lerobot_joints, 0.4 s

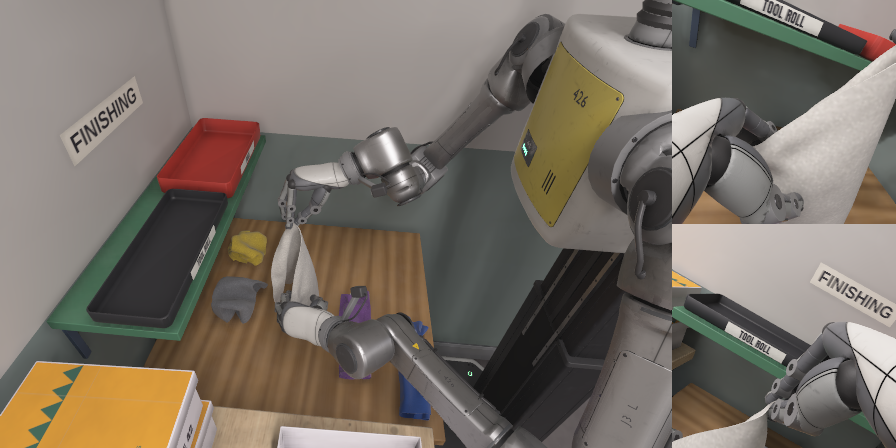R joints 23 16 -52 126 -18 -85 60, 551 -3 371, 37 19 -91, 92 6 39, 0, tips 17 43 135, 25 53 136, 7 52 136, -11 52 131. L joints 3 33 -43 112 14 -28 80, 520 64 210, 7 -82 -56, -100 -9 0, 25, tips 15 -29 134, 25 -71 135, 6 -71 135, -11 -72 131. Torso joints 937. Base. Camera 437 574 885, 3 -75 -66, -100 -8 4
{"right_j1.pos": 23.3, "right_j2.pos": 16.1, "right_j3.pos": -52.3, "right_j4.pos": 125.5, "right_j5.pos": -17.7, "right_j6.pos": -84.9, "right_j7.pos": 59.8, "right_grip.pos": 0, "right_thumb_x.pos": 17.3, "right_thumb_y.pos": 43.2, "right_thumb_z.pos": 134.8, "right_index_x.pos": 25.5, "right_index_y.pos": 53.5, "right_index_z.pos": 135.5, "right_middle_x.pos": 6.8, "right_middle_y.pos": 51.6, "right_middle_z.pos": 136.0, "right_ring_x.pos": -11.1, "right_ring_y.pos": 51.5, "right_ring_z.pos": 131.5, "left_j1.pos": 3.4, "left_j2.pos": 32.7, "left_j3.pos": -43.2, "left_j4.pos": 112.0, "left_j5.pos": 14.2, "left_j6.pos": -27.6, "left_j7.pos": 80.2, "left_grip.pos": 25, "left_thumb_x.pos": 15.1, "left_thumb_y.pos": -29.5, "left_thumb_z.pos": 134.0, "left_index_x.pos": 24.6, "left_index_y.pos": -71.2, "left_index_z.pos": 135.0, "left_middle_x.pos": 6.5, "left_middle_y.pos": -71.2, "left_middle_z.pos": 134.7, "left_ring_x.pos": -11.3, "left_ring_y.pos": -71.8, "left_ring_z.pos": 131.2, "t1.pos": 937.5, "forward.pos": 0.0, "left.pos": 0.0, "turn_left.pos": 0.0}

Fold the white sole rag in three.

{"right_j1.pos": 23.3, "right_j2.pos": 16.1, "right_j3.pos": -52.3, "right_j4.pos": 125.5, "right_j5.pos": -17.7, "right_j6.pos": -84.9, "right_j7.pos": 59.8, "right_grip.pos": 0, "right_thumb_x.pos": 19.8, "right_thumb_y.pos": 63.8, "right_thumb_z.pos": 127.7, "right_index_x.pos": 21.9, "right_index_y.pos": 41.5, "right_index_z.pos": 131.1, "right_middle_x.pos": 5.9, "right_middle_y.pos": 46.0, "right_middle_z.pos": 132.9, "right_ring_x.pos": -11.1, "right_ring_y.pos": 51.8, "right_ring_z.pos": 131.5, "left_j1.pos": 3.7, "left_j2.pos": 33.3, "left_j3.pos": -43.4, "left_j4.pos": 111.1, "left_j5.pos": 14.5, "left_j6.pos": -27.7, "left_j7.pos": 79.7, "left_grip.pos": 24, "left_thumb_x.pos": 15.3, "left_thumb_y.pos": -29.4, "left_thumb_z.pos": 134.0, "left_index_x.pos": 24.6, "left_index_y.pos": -71.1, "left_index_z.pos": 135.0, "left_middle_x.pos": 6.5, "left_middle_y.pos": -71.1, "left_middle_z.pos": 134.7, "left_ring_x.pos": -11.3, "left_ring_y.pos": -71.5, "left_ring_z.pos": 131.1, "t1.pos": 937.5, "forward.pos": 0.0, "left.pos": 0.0, "turn_left.pos": 0.0}
